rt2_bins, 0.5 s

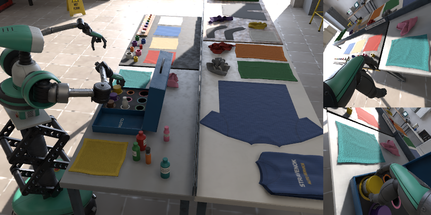R 579 -5 875, -1 1 -100, 100 0 -1, 51, tips 15 13 124, 24 79 126, 6 79 125, -11 42 56, -22 42 51. L 633 312 1040, 0 0 -100, -99 11 0, 66, tips 15 -6 125, 23 -88 126, 6 -87 126, -10 -40 66, -22 -39 59. Base. Camera -283 -1634 2002, 50 64 -58, 79 -61 0

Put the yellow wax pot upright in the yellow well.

0 128 128 120 128 128 128 160 128 124 129 128 130 128 128 130 129 128 128 128 128 128 128 128 128 128 128 128 128 78 128 128 128 128 128 128 128 128 128 128 128 128 128 128 128 128 128 128
